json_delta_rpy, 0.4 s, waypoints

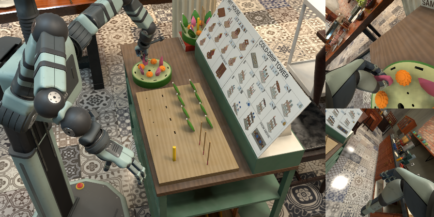R 443 -330 438, 0 0 -100, 100 0 0, 81, tips 13 -10 103, 18 89 104, 3 90 105, -11 90 102. L 202 656 75, 15 -6 -99, 74 -65 16, 7, tips 13 -28 104, 20 -47 105, 6 -48 105, -8 -35 52. Base. Camera 695 -876 1214, -19 71 -68, 97 24 -2

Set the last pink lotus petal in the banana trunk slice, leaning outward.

{"right": {"position": {"x": 0.0, "y": -0.3, "z": -0.1}}, "left": {"position": {"x": -0.8, "y": -0.4, "z": -1.7}, "grip": 0.10, "thumb": {"thumb_x": 0.0, "thumb_y": 1.0, "thumb_z": -0.1}, "index": {"index_x": 0.0, "index_y": -1.0, "index_z": 0.0}, "middle": {"middle_x": 0.0, "middle_y": -1.0, "middle_z": 0.0}, "ring": {"ring_x": 0.0, "ring_y": 0.0, "ring_z": -0.1}}, "base": {"forward": 0.0, "left": -0.1, "turn_left": 0.0}}
